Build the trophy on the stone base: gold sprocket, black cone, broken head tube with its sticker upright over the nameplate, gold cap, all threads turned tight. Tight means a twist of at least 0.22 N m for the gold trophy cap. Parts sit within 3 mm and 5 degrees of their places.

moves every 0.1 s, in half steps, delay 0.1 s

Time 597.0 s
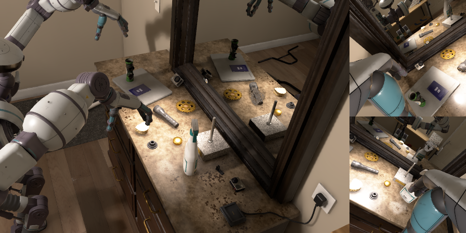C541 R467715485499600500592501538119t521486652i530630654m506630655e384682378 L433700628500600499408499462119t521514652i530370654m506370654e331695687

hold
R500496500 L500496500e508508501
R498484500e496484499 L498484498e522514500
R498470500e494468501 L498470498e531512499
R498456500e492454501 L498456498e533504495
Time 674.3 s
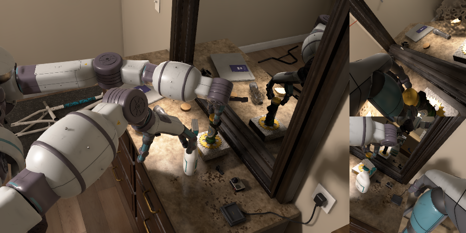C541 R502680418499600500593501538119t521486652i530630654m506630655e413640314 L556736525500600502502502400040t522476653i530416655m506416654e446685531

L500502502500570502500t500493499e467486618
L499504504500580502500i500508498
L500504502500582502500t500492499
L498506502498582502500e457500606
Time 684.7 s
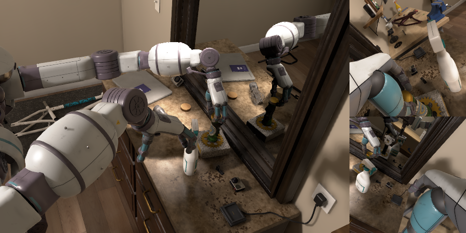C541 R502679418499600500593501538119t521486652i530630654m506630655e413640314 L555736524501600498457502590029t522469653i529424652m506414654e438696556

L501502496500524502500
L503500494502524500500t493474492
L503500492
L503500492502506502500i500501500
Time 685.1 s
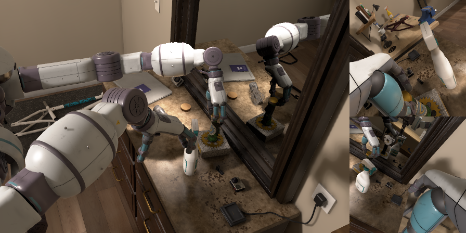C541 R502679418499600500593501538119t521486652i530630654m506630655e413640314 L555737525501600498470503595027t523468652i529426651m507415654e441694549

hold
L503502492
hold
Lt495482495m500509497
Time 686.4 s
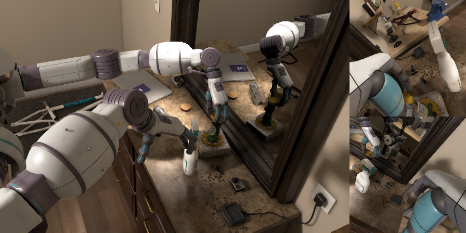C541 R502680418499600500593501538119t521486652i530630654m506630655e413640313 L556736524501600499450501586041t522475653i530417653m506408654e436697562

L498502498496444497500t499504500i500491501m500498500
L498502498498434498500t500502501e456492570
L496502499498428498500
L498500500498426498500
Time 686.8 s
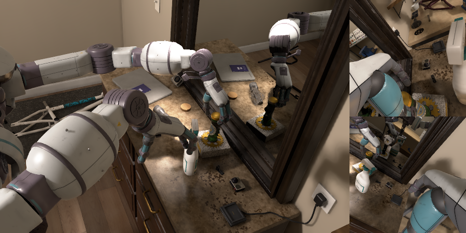C541 R503680418499600501593501538119t521486652i530630654m506630655e413640313 L556736523501600499419501558054t521480653i530406654m506404654e428695575

L500502498498424498500e484486522
L503502496500424498500i500499500m499501500e495512503
L502500498500418498500e511544483
L502500500500408498500e527564458
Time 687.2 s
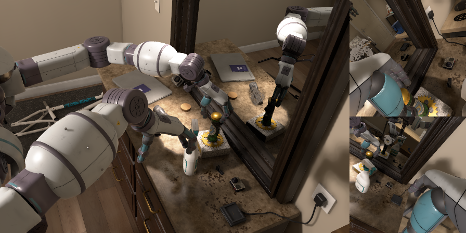C541 R502680418499600500593501538119t521486652i530630654m506630655e413640313 L556736522502600499400502509056t521480654i530405654m506402655e428697576

L501500504502418498500m499505499e531558448
L499500508502452498500m499508499
L496502512504480501500m498510499
Lm498512499
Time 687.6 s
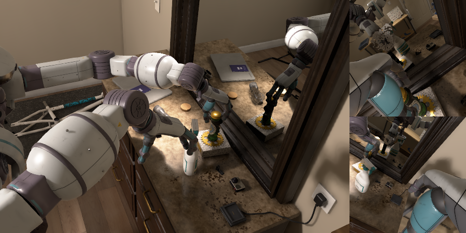C541 R503680417499600501593501538119t521486652i530630654m506630655e413640314 L557735521503600499406503466058t521480654i530405654m507398655e431704569

Lm498513498
Lm498515497
Lm498516497
Lm498516497
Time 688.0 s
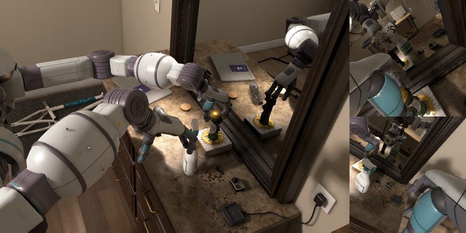C541 R503680418499600500593501538119t521486652i530630654m506630655e413640314 L557735522503600501406503465057t521480654i530405654m506399655e431704569

Lm499516497
Lm499515497
Lm499515497
hold
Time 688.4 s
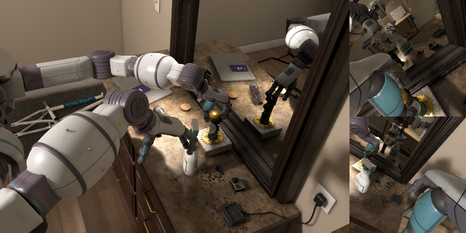C541 R503680418499600500593501538119t521486652i530630654m506630655e413640314 L557735522503600501406503465055t521480654i530405654m506404654e432704569

hold
hold
L490510525t500498500i500501501m500506499
L488512539499496504500t500495500i500504500m500501500
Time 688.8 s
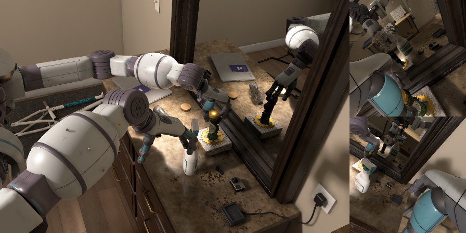C541 R503680418499600500593501538119t521486652i530630654m506630655e413640314 L557735522503600501406503465054t521480654i530405654m505406654e431704569

L488514537t500495500i500505500m500501500
Lt500495500i500506500m500501500
Lt500495500i500505500m499501500
Lt500495500i500505500m499501500
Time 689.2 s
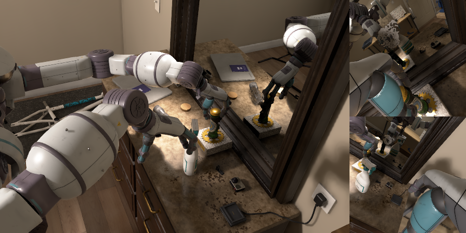C541 R503680418499600500593501538119t521486652i530630654m506630655e413640314 L556736526503600501406503466052t521474654i530411655m507393655e430705571

Lt500496500i500505500m498500499
Lt500496500i500505500
Lt500496500i500505500m499500499
L497502506502502502500t500496500i500506500m499500500
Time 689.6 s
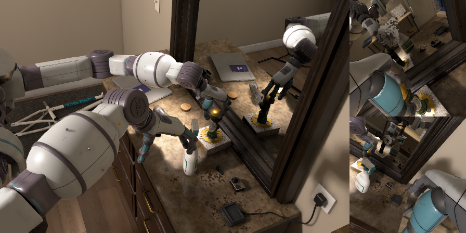C541 R502680418499600500593501538119t521486652i530630654m506630655e413640314 L555736527502600501406502465046t521469654i530417655m507388655e430705572

L499502506502528502500t500496500i500506500m499500500
L499502506502556502500t500497500i500506500
L499502506500574502500t500497500i500506500
L499500504500578502500t500496500i500506500
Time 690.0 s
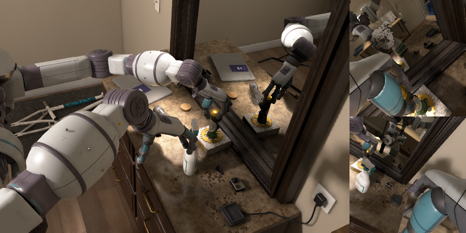C541 R502680418499600500593501538119t521486652i530630654m506630655e413640314 L555737527502600502400502491038t522464654i530424655m506388655e427707575

L500502502500580502500i500506500
L502502500500580502500t500496500i500507500
L502502500498580502500t500496500i500507500
L502500500498574502500t500496500
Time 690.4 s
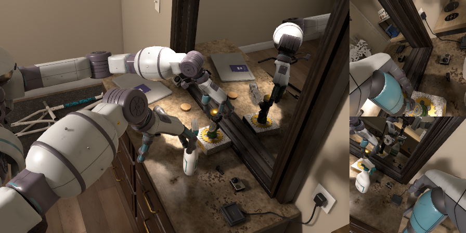C541 R502680418499600500593501538119t521486652i530630654m506630655e413640314 L555736527502600501411502546029t522460654i530432655m506388655e429709573

L502502502500548502500t500496500i500503499e521488469
Lt500496500
L500500502t499495500
Lt498494499
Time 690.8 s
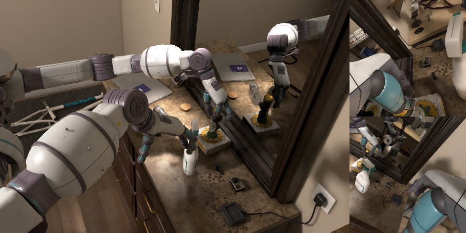C541 R502680418499600500593501538119t521486652i530630654m506630655e413640314 L555737527502600500427502569024t523457654i530436654m506388655e431708569

Lt499493499
Lt499507499i500489501m500521501
L502500500t498517499i500482501m500528500
L502496500t498521498i500480500m500519499
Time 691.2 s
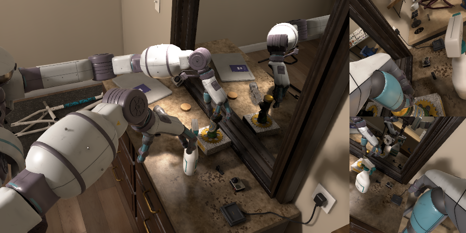C541 R502680418499600500593501538119t521486652i530630654m506630655e413640314 L555737527502600500427502569021t523457654i530430655m506400656e431708569

Lt498522498i500483500m500502499
L500498500500496500500t500513500i500486500m500493500
L498502500500476500500t500505501i500491500m500493500
L498502500498454500500
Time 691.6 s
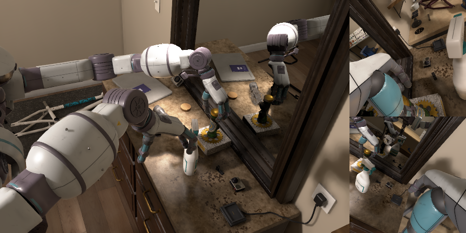C541 R502680418499600500593501538119t521486652i530630654m506630655e413640314 L555736527502600500425502567053t521481652i530408655m506407655e430708570

L500502500498442500500
L500500502500444498500
L500498500500464498500
hold
